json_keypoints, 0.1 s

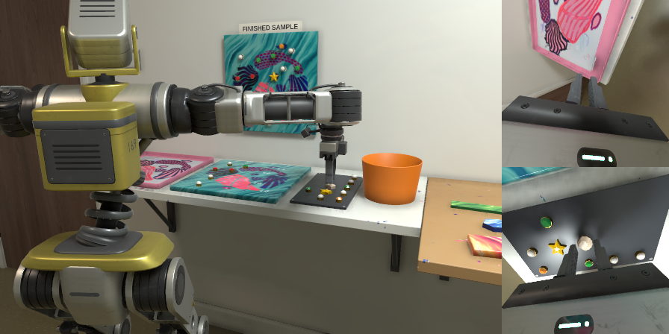R 365 -530 40, 0 0 -100, 95 -30 1, 30. L 445 282 131, 54 -20 -82, -77 28 -57, 14. Base. Camera -869 -394 416, 96 8 -27, 8 -100 -2
{"right": {"points": [364.6, -530.0, 160.1, 341.2, -522.8, 39.9, 389.3, -537.7, 40.2]}, "left": {"points": [379.9, 305.3, 229.5, 431.3, 286.4, 121.4, 457.8, 276.9, 141.1]}, "base": [0.0, 0.0, 0.000]}

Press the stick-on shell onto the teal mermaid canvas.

{"right": {"points": [364.7, -529.8, 160.2, 335.1, -520.5, 40.0, 395.5, -539.7, 40.4]}}
